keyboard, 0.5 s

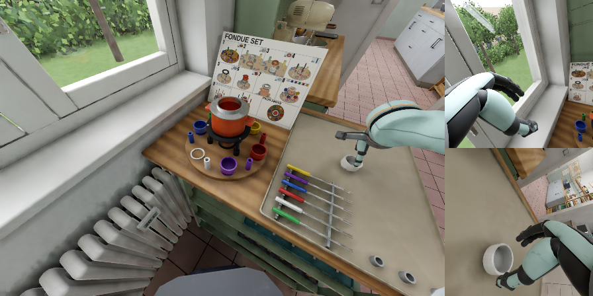R 436 358 285, 21 97 -16, 61 0 79, 64, tips 12 1 104, 18 78 106, 3 77 106. L -255 -62 172, 38 84 40, 42 23 -88, 45, tips 12 -10 104, 20 -67 105, 6 -68 105. Base. Head -6 36. Camera 425, 2 76 65, 100 -2 0

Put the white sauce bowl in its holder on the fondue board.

R> d1 f13 s1 e1 x1
